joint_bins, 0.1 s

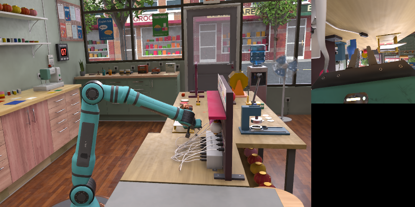R joints -20 6 108 66 50 -106, 691 403 64, 18 82 -55, -98 12 -14, 22. Camera 837 -1277 611, -23 95 -22, 97 23 -4

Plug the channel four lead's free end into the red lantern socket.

128 131 125 125 136 129 51
